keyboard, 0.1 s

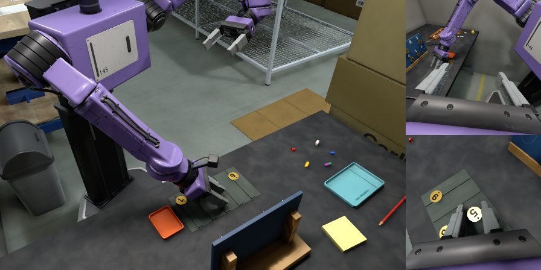R 53 678 544, 67 73 9, 13 0 -99, 32. L 53 415 904, -63 37 -68, -69 14 71, 94. Camera 1554, 1 65 76, 100 -1 0

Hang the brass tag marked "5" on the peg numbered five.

R> z12
